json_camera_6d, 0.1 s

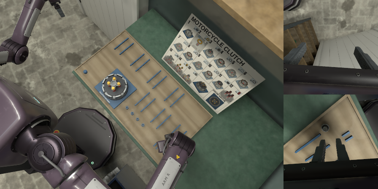R 121 237 960, -1 26 97, -98 18 -6, 23. L -436 -467 1081, -2 25 97, -39 -89 23, 110. Base. Camera 1056, 1 -26 -97
{"right": {"position": [0.121, 0.237, 0.960], "rotation": [0.193, 0.949, -0.250, -0.981, 0.183, -0.064], "gripper": 0.023}, "left": {"position": [-0.436, -0.467, 1.081], "rotation": [-0.921, 0.372, -0.112, -0.388, -0.893, 0.228], "gripper": 0.110}, "base": [0.000, 0.000, 0.000]}

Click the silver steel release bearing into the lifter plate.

{"right": {"position": [0.136, 0.256, 0.962], "rotation": [0.208, 0.947, -0.246, -0.978, 0.198, -0.064], "gripper": 0.023}, "left": {"position": [-0.436, -0.467, 1.081], "rotation": [-0.921, 0.372, -0.112, -0.388, -0.893, 0.228], "gripper": 0.110}, "base": [0.000, 0.000, 0.000]}
